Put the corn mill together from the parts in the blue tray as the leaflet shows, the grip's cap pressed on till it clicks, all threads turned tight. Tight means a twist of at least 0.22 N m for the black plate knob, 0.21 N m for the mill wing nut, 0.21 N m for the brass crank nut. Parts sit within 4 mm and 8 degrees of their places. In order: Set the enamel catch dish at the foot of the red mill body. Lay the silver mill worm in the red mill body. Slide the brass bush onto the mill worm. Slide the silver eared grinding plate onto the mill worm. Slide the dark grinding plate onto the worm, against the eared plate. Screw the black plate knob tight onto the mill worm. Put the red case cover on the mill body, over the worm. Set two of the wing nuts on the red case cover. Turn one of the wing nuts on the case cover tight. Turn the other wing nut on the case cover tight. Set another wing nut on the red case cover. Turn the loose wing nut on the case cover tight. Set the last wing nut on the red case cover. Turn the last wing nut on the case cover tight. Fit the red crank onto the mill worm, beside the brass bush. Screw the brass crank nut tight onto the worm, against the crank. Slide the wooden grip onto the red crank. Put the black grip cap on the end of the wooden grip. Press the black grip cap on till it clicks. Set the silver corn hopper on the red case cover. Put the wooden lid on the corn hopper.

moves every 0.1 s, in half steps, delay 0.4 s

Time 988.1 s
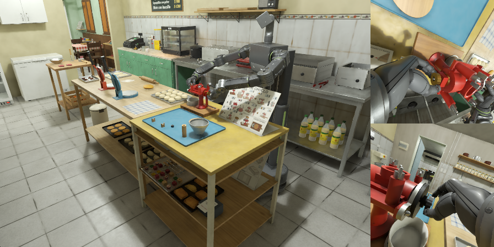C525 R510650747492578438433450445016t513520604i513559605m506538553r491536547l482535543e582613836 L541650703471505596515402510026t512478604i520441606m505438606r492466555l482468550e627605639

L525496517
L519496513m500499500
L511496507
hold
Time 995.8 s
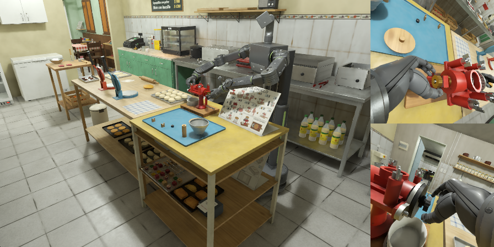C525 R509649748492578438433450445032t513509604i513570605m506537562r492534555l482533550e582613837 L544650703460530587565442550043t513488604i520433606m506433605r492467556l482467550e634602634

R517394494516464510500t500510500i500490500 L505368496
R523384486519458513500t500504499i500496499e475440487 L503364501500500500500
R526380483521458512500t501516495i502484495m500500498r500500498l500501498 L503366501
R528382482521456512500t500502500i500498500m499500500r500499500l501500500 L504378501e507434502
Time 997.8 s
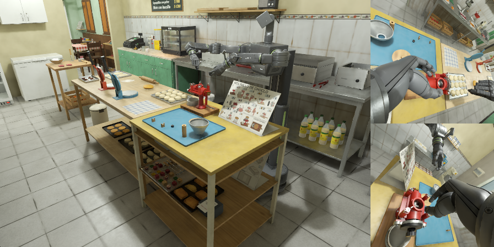C525 R523612744507598484531483406005t513527605i513552605m505537563r492534555l482533550e568582818 L548604695460530586565443550042t513488604i520433606m506433605r492467556l482467550e644574628

R513532494508482506500
R508516497
R506506500503496501500
R505502503
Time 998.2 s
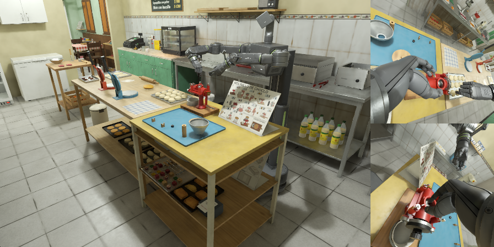C525 R527624742503600496552495415005t513527605i513552605m505537563r492534555l482533550e567581811 L548604695460530586565443550042t513488604i520433606m506433605r492467556l482467550e644574628

hold
hold
hold
hold
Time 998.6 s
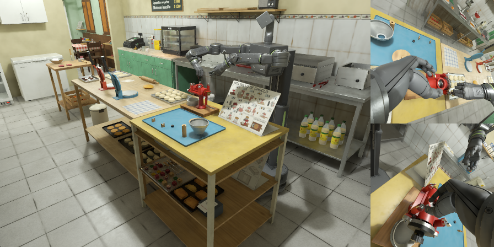C525 R528629741501600500559499419005t513527605i513552605m505537563r492534555l482533550e566582809 L548604695460530586565443550042t513488604i520433606m506433605r492467556l482467550e644574628

hold
L501500504
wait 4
R503504501
R503510501e499494492
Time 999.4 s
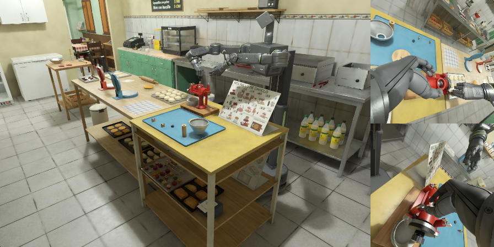C525 R528629741500600500559500419005t513527605i513552605m505537563r492534555l482533550e566582809 L548604696460530586565443550042t513488604i520433606m506433605r492467556l482467550e644574628

R503522501e499494490
R504528501501500502500
R504526501
R504522501501502502500
R503512501498518501500
R503506501498536501500
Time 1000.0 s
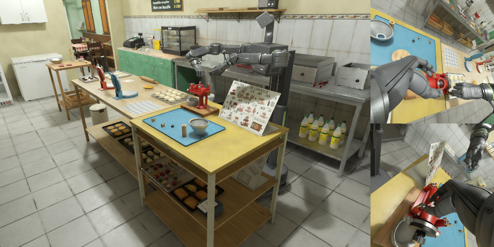C525 R528631741501600500559500419005t513527605i513552605m505537563r492534555l482533550e566581808 L548604696460530586565443550042t513488604i520433606m506433605r492467556l482467550e644574628

R503500501500550500500
R503498503500556500500
R503498503500558500500
R501498502498558501500
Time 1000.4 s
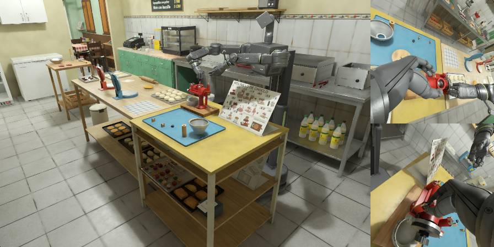C525 R528635741500600500557500418005t513527605i513552605m505537563r492534555l482533550e566582809 L548604695460530586565443550042t513488604i520433606m506433605r492467556l482467550e644574628

R501498502498556501500i500499500
R501498502498556501500
R498498501498558501500t503501500
R498498501498558501500t505501500i499498500e513460519
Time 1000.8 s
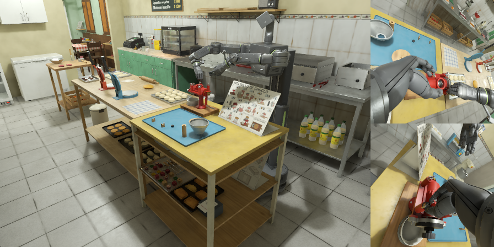C525 R529635741500600501525501403006t512526605i513553605m505537563r492534555l482533550e569580819 L548604696460530586565443550042t513488604i520433606m506433605r492467556l482467550e644574628

R496498501498558501500t508502500
R497498503500556500500
R495498504500548500500t513503500i497499500
R496500506500536500500t515504500
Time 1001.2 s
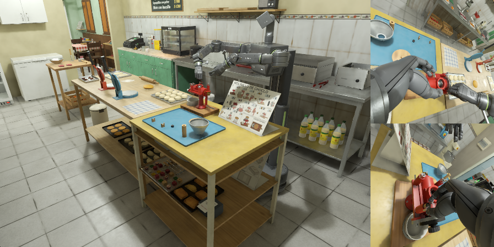C525 R529635741500600501497501400007t507525604i514553606m505537563r492534555l482533550e570577823 L548604695460530586565443550042t513488604i520433606m506433605r492467556l482467550e643574628

R496500506501528502500t517504500i496500499
R501500504500494500500t519505500
Rt521505499
Rt523506499
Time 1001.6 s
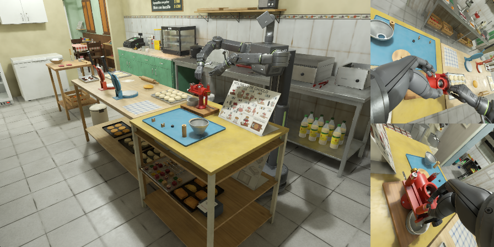C525 R529635740501600500465500406007t503524604i515551606m505537563r492534555l482533550e572569824 L548604695460530586565443550042t513488604i520433606m506433605r492467556l482467550e643574628

Rt523506499i496500500
Rt524506498i496500499
R501498502501502502500t525507498
R501498502501498502500
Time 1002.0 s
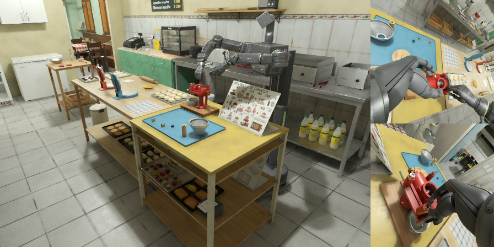C525 R529635740501600500465500406006t504525604i514552605m505537563r492534555l482533550e572570824 L548604695460530586565443550042t513488604i520433606m506433605r492467556l482467550e643574628

R501498502501492502500t525508498
R501498502501486502500t515507499i499497499
R501498502501478502500t509511498i501491498m500500498r500500499l501500499
R501496502501470502500t507517495i502485495m500500497r500500497l501500498
